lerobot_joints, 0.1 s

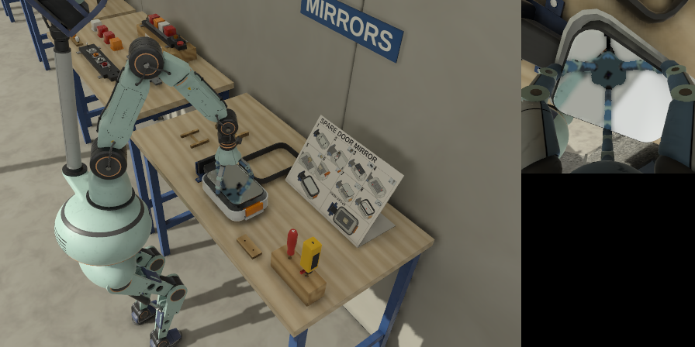R joints 25 13 122 6 37 63, 342 -166 83, 0 -1 -100, -4 -100 1, 142, tips 0 -77 147, 74 42 144, -73 40 145. Torso joints 258. Base. Camera -393 -1263 1241, 48 59 -65, 79 -61 2
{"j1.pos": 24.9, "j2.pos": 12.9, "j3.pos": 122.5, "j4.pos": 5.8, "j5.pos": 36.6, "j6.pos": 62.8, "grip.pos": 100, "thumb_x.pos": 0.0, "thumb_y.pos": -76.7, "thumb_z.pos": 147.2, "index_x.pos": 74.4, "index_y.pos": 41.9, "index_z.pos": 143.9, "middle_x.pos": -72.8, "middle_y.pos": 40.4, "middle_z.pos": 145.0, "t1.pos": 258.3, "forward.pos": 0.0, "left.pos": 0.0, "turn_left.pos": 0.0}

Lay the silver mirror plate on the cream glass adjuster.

{"j1.pos": 24.7, "j2.pos": 13.1, "j3.pos": 122.6, "j4.pos": 5.6, "j5.pos": 36.2, "j6.pos": 63.0, "grip.pos": 93, "thumb_x.pos": 2.0, "thumb_y.pos": -62.5, "thumb_z.pos": 150.2, "index_x.pos": 9.4, "index_y.pos": 25.0, "index_z.pos": 145.9, "middle_x.pos": -9.7, "middle_y.pos": 24.4, "middle_z.pos": 146.0, "t1.pos": 258.3, "forward.pos": 0.0, "left.pos": 0.0, "turn_left.pos": 0.0}
